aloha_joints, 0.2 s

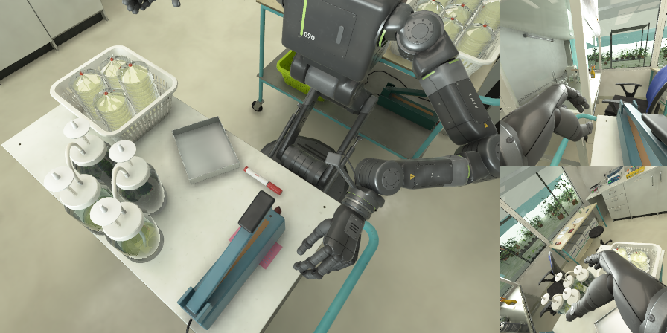R joints 106 60 -56 136 -120 110 -25, 424 -244 1290, 82 41 -39, 37 -91 -16, 96, tips 15 -12 123, 21 106 124, 4 106 125, -13 107 122, -28 104 102. L joints 47 58 -42 109 22 -51 87, 601 292 1039, 59 -34 -73, -78 -46 -42, 27, tips 15 -26 124, 24 -68 125, 7 -68 125, -10 -40 65, -22 -39 59. Torso joints 301. Camera 800 324 1675, -41 -33 -85, -62 78 -1
[0.825, 1.019, -0.730, 1.911, 0.379, -0.895, 1.517, 0.28, 0.015, -0.026, 0.124, 0.024, -0.068, 0.125, 0.007, -0.068, 0.125, -0.010, -0.040, 0.065, -0.022, -0.039, 0.059, 1.847, 1.046, -0.975, 2.372, -2.102, 1.914, -0.444, 1.00, 0.015, -0.012, 0.123, 0.021, 0.106, 0.124, 0.004, 0.106, 0.125, -0.013, 0.107, 0.122, -0.028, 0.104, 0.102, 0.301]

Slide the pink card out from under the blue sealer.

[0.795, 0.987, -0.807, 1.860, 0.319, -0.816, 1.391, 0.30, 0.015, -0.025, 0.125, 0.024, -0.069, 0.126, 0.006, -0.069, 0.125, -0.010, -0.040, 0.065, -0.021, -0.039, 0.060, 1.847, 1.046, -0.975, 2.372, -2.102, 1.914, -0.444, 1.00, 0.015, -0.012, 0.123, 0.021, 0.106, 0.124, 0.004, 0.106, 0.125, -0.013, 0.107, 0.122, -0.028, 0.104, 0.102, 0.301]
